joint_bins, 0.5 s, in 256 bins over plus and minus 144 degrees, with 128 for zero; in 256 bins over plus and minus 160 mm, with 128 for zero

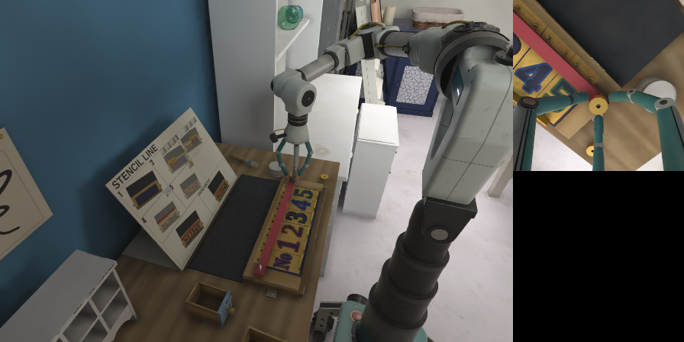R joints 75 56 -93 115 -106 79 -50, 401 -193 57, 0 0 -100, 35 -94 0, 35, tips 0 -24 199, 21 12 199, -21 12 199. Torso joints 411. Base. Camera 176 634 716, 32 -73 -60, -92 -39 -2

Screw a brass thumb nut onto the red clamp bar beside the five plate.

131 128 124 128 129 126 75 52 128 128 128 128 128 128 128 128 128 128 128 128 128
